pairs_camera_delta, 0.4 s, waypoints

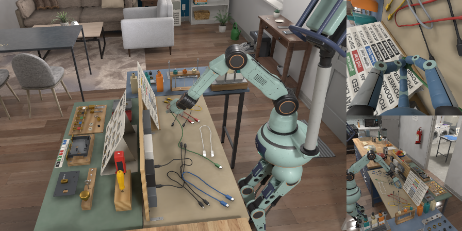R -14 -34 1816, -37 19 91, 2 98 -20, 5, tips 0 -4 144, 13 5 146, -13 5 146. Base. Camera 1965, -2 -82 -57

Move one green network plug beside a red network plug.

position x=+74 y=-27 z=+70 rotation rx=+1.7 ry=+16.2 rz=+15.1 grip=-5 thumb thumb_x=+0 thumb_y=+8 thumb_z=-4 index index_x=-18 index_y=-8 index_z=-10 middle middle_x=+17 middle_y=-7 middle_z=-10 | base forward=+0 left=+0 turn_left=+0.0
